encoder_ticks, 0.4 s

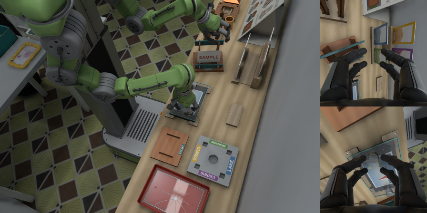R joints -20 -27 53 83 130 138 -11, 397 -72 50, 2 4 -100, -93 36 0, 32, tips 18 -24 147, 18 24 147, -18 24 147, -18 -23 146. L joints -5 -36 55 110 23 -123 -138, 456 246 191, 49 29 -82, 86 -5 50, 32, tips 19 24 147, 18 -24 147, -18 -24 146, -18 24 146. Torso joints 710. Base. Camera 596 -561 986, -28 42 -86, 92 39 -11
1820,1744,2656,2993,3522,3619,1927,32,18,-24,147,18,24,147,-18,24,147,-18,-23,146,1986,1644,2676,3295,2311,648,473,32,19,24,147,18,-24,147,-18,-24,146,-18,24,146,710,0,0,2048

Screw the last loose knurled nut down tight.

1820,1664,2776,2915,3548,3597,1303,33,18,-25,147,18,25,146,-18,23,146,-18,-23,146,1986,1644,2676,3296,2311,648,473,32,18,25,147,18,-24,147,-18,-23,146,-18,23,146,710,0,0,2048
